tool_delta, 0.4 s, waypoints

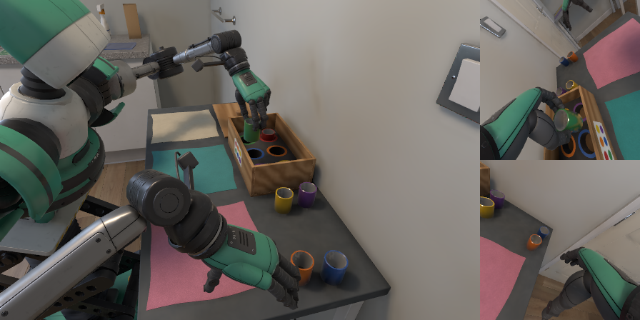R 19 395 244, 0 100 0, 100 0 5, 96, tips 15 -12 123, 21 106 124, 4 106 125, -13 107 122, -28 104 102. L 40 353 703, 16 98 9, -53 1 85, 39, tips 15 -18 124, 24 -72 125, 6 -72 125, -10 -43 56, -22 -42 51. Base. Camera 1312, 1 56 83, 100 -2 0

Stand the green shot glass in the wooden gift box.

R500500500 L443616523502500515485t501483497i499508498m500508497r500500500l500500500
